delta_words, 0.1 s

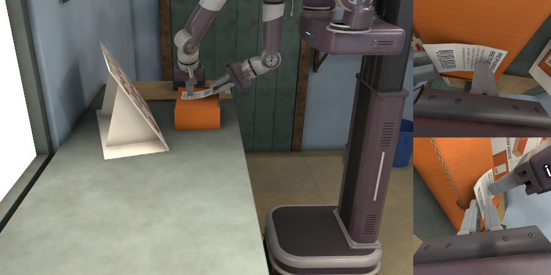R 24 470 1425, -86 50 9, -50 -86 3, 14. L -63 482 1431, 1 89 46, -100 1 0, 0. Base. Camera 574, 0 42 91, 100 1 0

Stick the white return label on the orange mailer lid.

R right 31 up 9 away 1 open 36 L down 3 tipaway 0 open 1 B500500500
